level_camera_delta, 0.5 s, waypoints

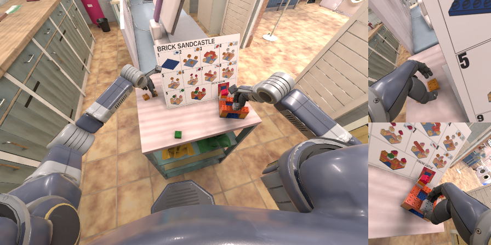R 250 451 385, 0 100 0, 9 0 100, 25, tips 15 27 124, 23 67 126, 5 67 125, -10 43 56, -22 41 51. L -178 506 539, 23 97 9, 35 0 -94, 43, tips 15 -19 124, 24 -77 125, 6 -77 125, -10 -40 66, -21 -39 59. Base. Camera 1390, 0 84 54, 100 0 0

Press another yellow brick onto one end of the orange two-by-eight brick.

R502504501499499499486t504535485i498480493m500482493r500500500l501499501 L500513500500500500470t501478496i499514498m500513498r499499498l500500498
